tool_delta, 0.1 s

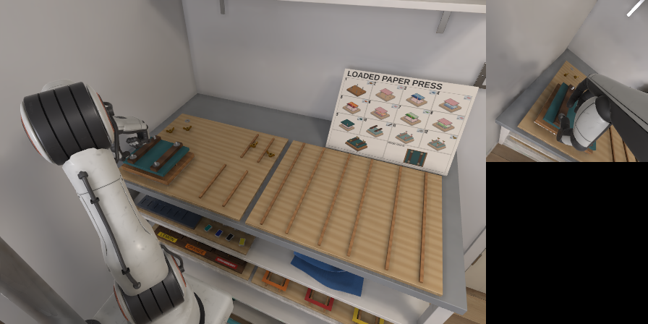R -422 647 814, 1 100 2, 43 -3 90, 14, tips 24 41 155, 24 92 156, 9 61 105, -14 57 94, -31 55 84. Base. Camera 742, -3 66 75, 100 5 0

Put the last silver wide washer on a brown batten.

R491540490501500494501t500500500i500500500m500500500r500500500l501500500 B500500500
